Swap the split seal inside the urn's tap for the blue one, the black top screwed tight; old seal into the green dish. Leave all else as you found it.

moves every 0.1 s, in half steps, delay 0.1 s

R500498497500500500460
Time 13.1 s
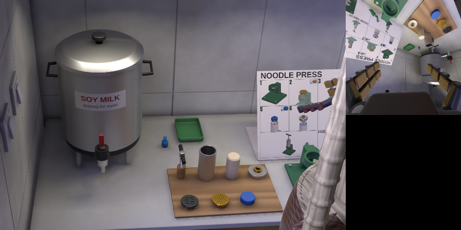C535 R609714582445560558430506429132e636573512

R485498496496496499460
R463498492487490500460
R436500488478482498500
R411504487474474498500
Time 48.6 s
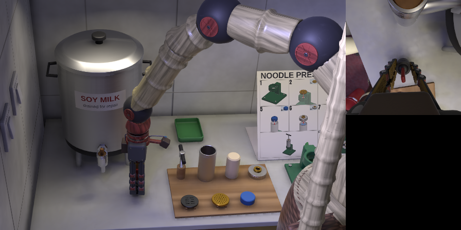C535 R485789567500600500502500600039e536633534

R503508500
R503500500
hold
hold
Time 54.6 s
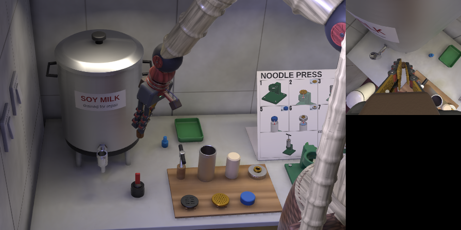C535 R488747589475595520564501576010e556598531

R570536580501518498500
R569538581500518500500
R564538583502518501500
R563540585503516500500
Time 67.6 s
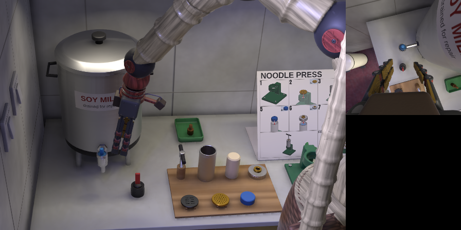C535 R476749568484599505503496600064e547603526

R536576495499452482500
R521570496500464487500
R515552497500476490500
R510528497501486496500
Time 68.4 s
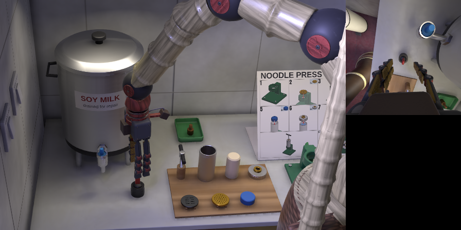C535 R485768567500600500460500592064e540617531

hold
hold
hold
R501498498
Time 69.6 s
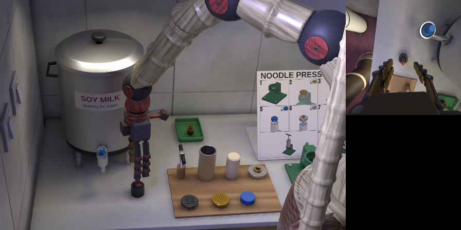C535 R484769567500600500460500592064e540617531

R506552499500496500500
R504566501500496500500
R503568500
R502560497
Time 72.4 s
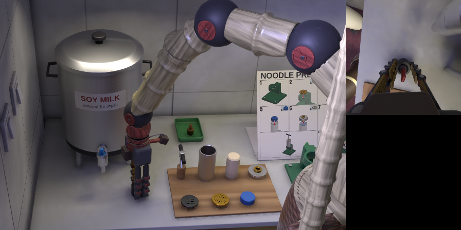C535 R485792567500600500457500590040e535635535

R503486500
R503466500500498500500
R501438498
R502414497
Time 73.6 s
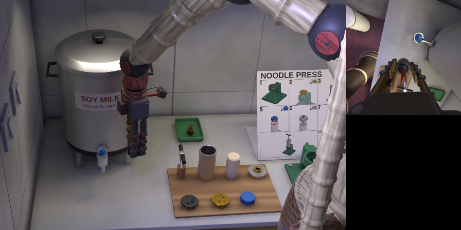C535 R481749568500600500454500589039e544605527

R407496509
R418516507500498503500
R445526505500498503500
R477532500
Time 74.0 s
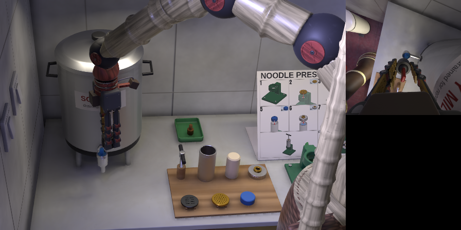C535 R461747570501600500452501588039e535615527

R500524497
R507510498
hold
hold
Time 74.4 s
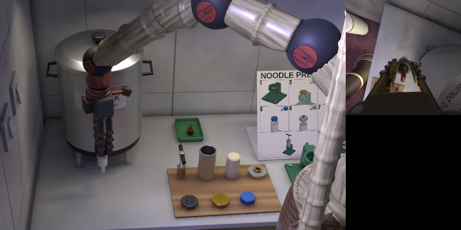C535 R458753570500600500452500588039e533620528

hold
hold
R503504500
R503512500
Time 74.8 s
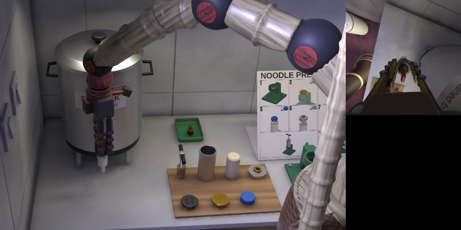C535 R458753570500600500452500588039e533621528

R503516500
R503514500500508500500
R503506500500548500500
R503500500502592501500
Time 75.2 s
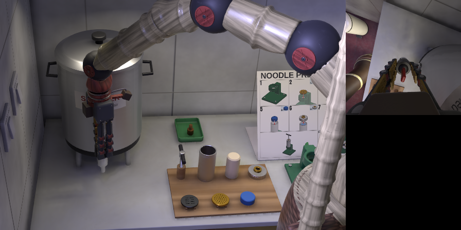C535 R458757570500600499454501589039e532624528

R503498500500612500500
R501498498500616500500
R501498498501618498500
R501498498501618498500
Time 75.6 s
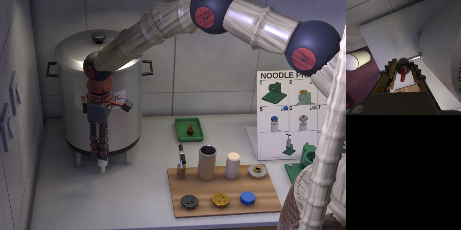C535 R458757570500600500527500596039e532624528

R503498500500616500500
R503498500500616500500
R503498500501616498500
R501498498500618500500
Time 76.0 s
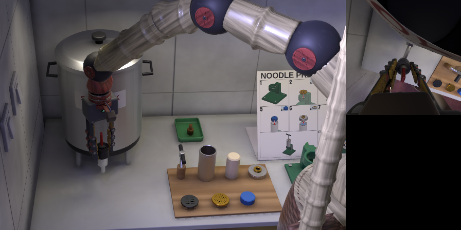C535 R458757570500600500591500541039e532624528

R501498498500618500500
R501498498501616498500
R501498498500616497500
R503498500498618499500
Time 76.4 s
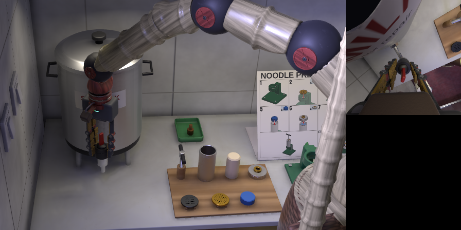C535 R458757570499600500590501457039e532624528

R503498500498618499500
R503496500498616499500
R503496500498616499500
R503496500498610499500
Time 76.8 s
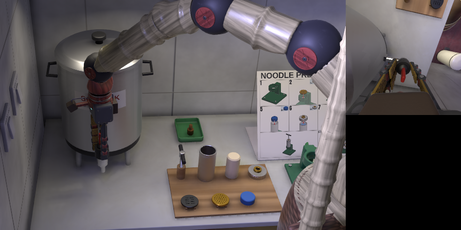C535 R458757570499600501526501403039e532624528

R503496500498570499500
hold
hold
hold
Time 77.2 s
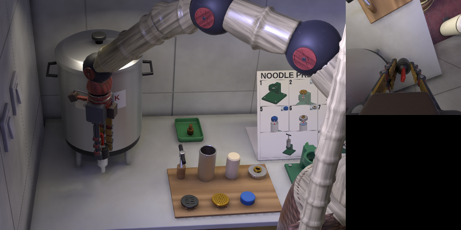C535 R458757570500600501474501404039e532624528

R503496500497500500514
R503496500497500500511
hold
hold
hold
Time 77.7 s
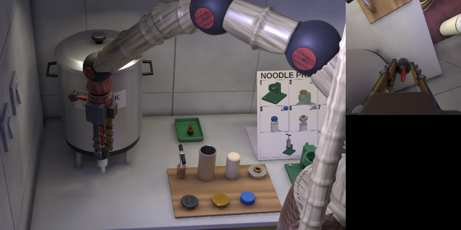C535 R458757570500600500473500404041e532624528

hold
R502496497500474500500
R502496497502428501500
R504496498502396501500
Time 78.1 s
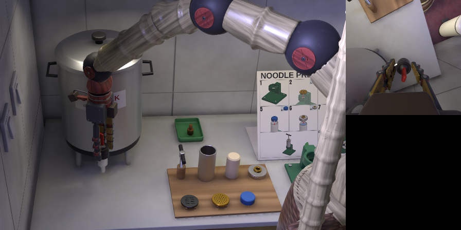C535 R458758570500600500480500402051e532624528

R504494498500386500500
R504496498500384500500
R503496500499384502500
R504496498500384500500
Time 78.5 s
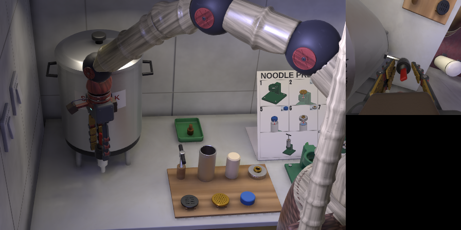C535 R458757570500600500557500418051e532624528

R503494500500384500500
R504496498500384500500
R503496500499384502500
R504496498499384502500
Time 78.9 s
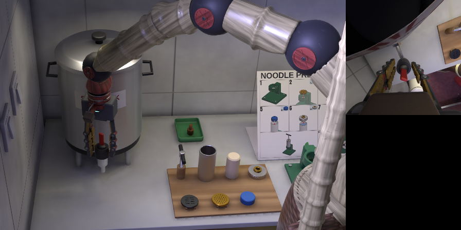C535 R458757570500600500600500490051e532624528

R503496500502384501500
R504496498502384501500
R502494497500384500500
R503494500500384500500
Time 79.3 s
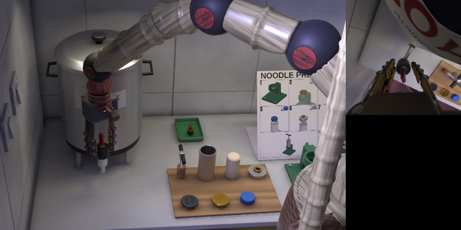C535 R458758570500600500572500570051e532624528

R503496500500384500500
R503496500499386502500
R501496498500386503500
R503494500502410501500
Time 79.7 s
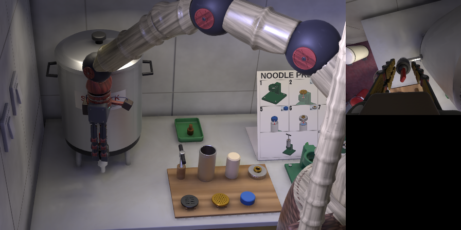C535 R458757570500600500494501600051e532624528

R504494498500454500500
hold
hold
hold
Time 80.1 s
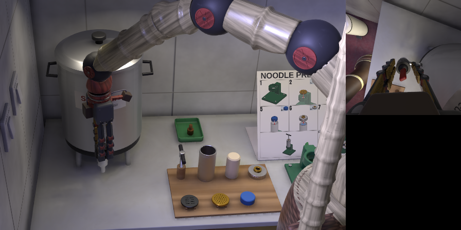C535 R458757570500600500454501589051e532624528

R504496498502502501460
R504496498502500501460
R502496497500500500460
hold
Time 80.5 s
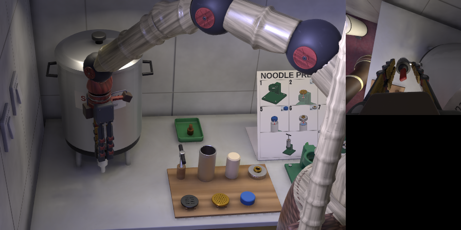C535 R458757570500600500455500589051e532624528

hold
R503496500500500500460
R504496498500500500490
R504496498500500500490e489506507
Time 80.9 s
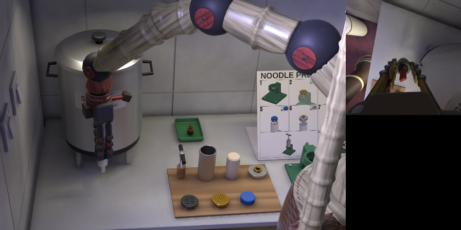C535 R458757570500600500455500589040e532624528

R504496498500500500490
hold
R504496498500526500500
R504496498500570500500
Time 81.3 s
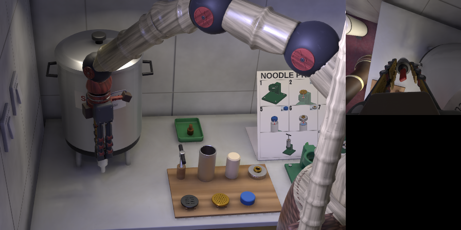C535 R458757570500600500457500590039e532624528

R504496498500602500500
R504496498500614500500
R504496498500616500500
R504496498500616500500
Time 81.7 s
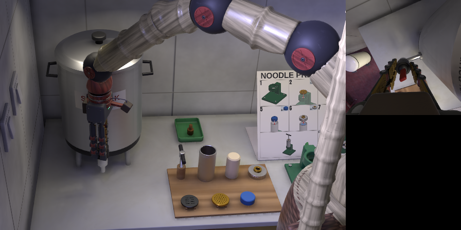C535 R458757570500600500530500596039e532624528

R504496498500616500500
R502496497500616500500
R502496497500616500500
R502496497498616499500
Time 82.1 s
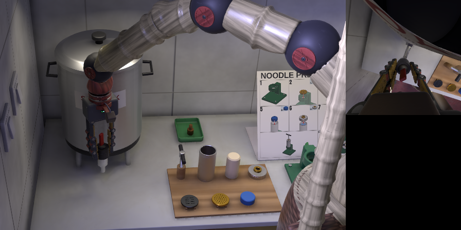C535 R458757570499600500592500540039e532623528

R501496498498614499500
R501496498498614499500
R501496498500616500500
R501496498498616499500
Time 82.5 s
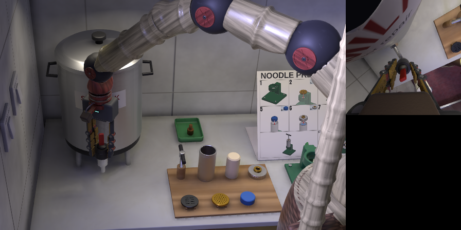C535 R458758570499600500590501457039e532624528

R501496498498616499500
R501496498498616499500
R501496498498616499500
R500498500498616499500
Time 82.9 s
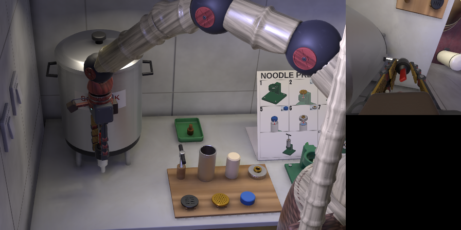C535 R458758570500600501526501404039e532624528

R500496500498590499500
R500496500499544502500
R502496501499512502500
hold
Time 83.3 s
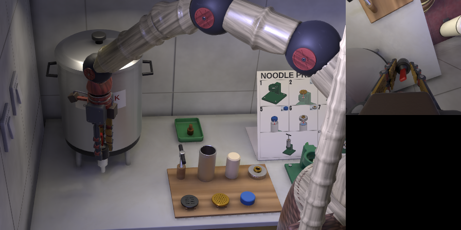C535 R458758570500600501475501403039e532624528

hold
R502496501499498502515
R502496501499498502511
hold
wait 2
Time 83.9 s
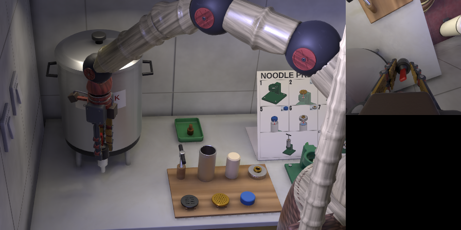C535 R458758570500600501475501403041e532624528

hold
R502494497500500500500
hold
R502496497500474500500
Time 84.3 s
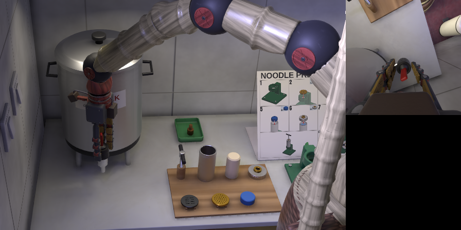C535 R458758570500600500475500403050e532624528

R504496498500428500500
R503496500500396500500
R503496500499386502500
R504496498499386502500
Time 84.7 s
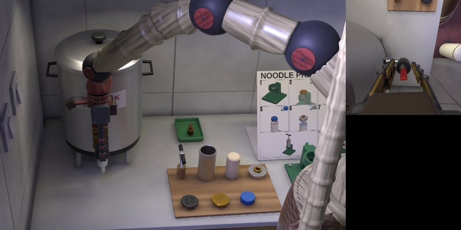C535 R458758570500600500530500405050e532624528

R504496498502386501500
R504496498502384501500
R504496498500384500500
R503496500500384500500
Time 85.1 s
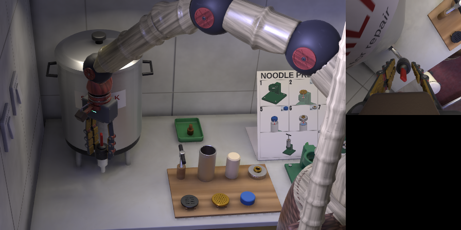C535 R458758570500600500592500460050e532624528

R503496500500384500500
R504496498500386500500
R504496498500386500500
R504496498500384500500
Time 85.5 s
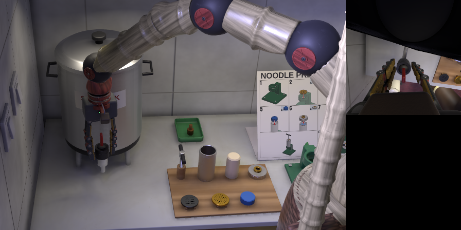C535 R458758570500600500590500543050e532624528

R504496498500384500500
R503496500500386500500
R503496500499386502500
R503496500500384503500
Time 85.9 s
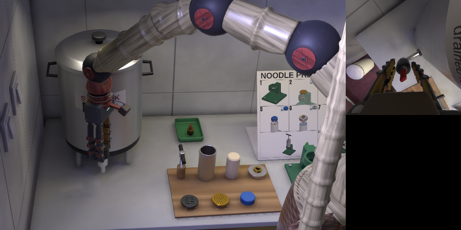C535 R458758570500600500527500596050e532624528

R504496498502384501500
R504494498500410500500
R502494497500456500500
hold
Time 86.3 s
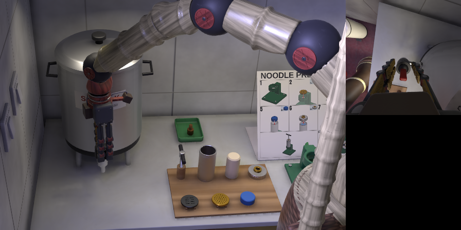C535 R458758570500600500456500590050e532624528

hold
R503496500
R503496500500500500460
R503496500500500500460
R504496498500500500460
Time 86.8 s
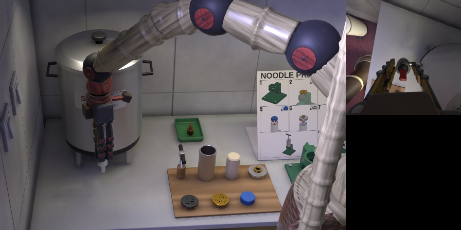C535 R458758570500600500455500589050e532624528

hold
hold
R503496500500500500460
R503496500500500500490
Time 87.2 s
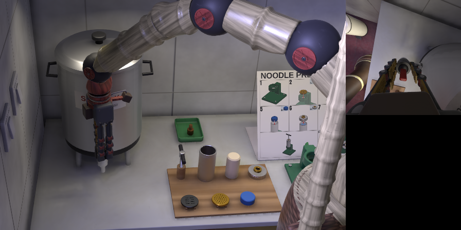C535 R458758570500600500455500589040e532624528

R503496500502500501490
R503496500502500501490
hold
R503496500500526500500
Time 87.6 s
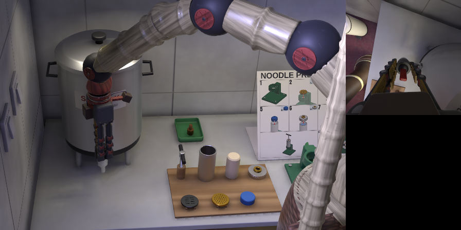C535 R458758570500600500455500589040e532624528

R503496500500572500500
R503496500500604500500
R503496500500614500500
R503496500500616500500
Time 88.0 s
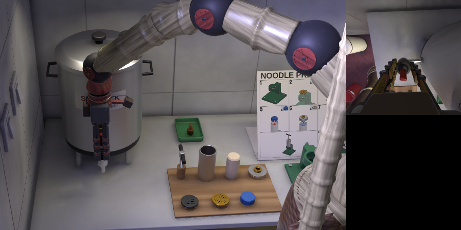C535 R458758570500600500498500600039e532625528

R503496500500616500500
R503496500500616500500
R503496500500616500500
R503496500500614500500
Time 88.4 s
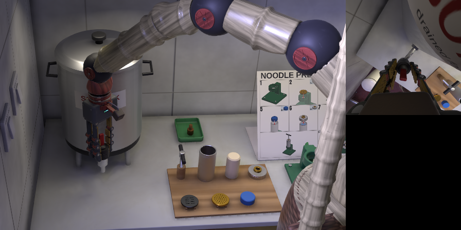C535 R458758570500600500575500567039e532624528

R503496500500614500500
R503496500500616500500
R503496500498616499500
R503496500498616499500
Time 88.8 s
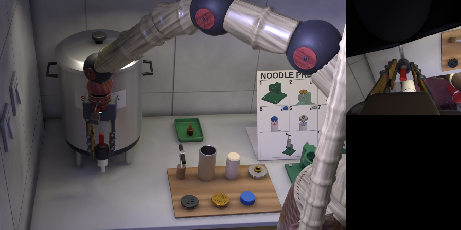C535 R458758570500600500599501487039e532624528

R503496500498616499500
R503496500498614499500
R503496500498614499500
R503496500498616499500
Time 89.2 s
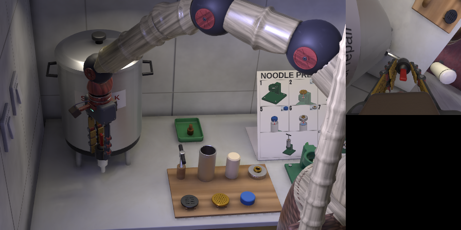C535 R458758570499600501556501417039e532624528

R503496500498616499500
R503496500498590499500
R503496500497544500500
hold
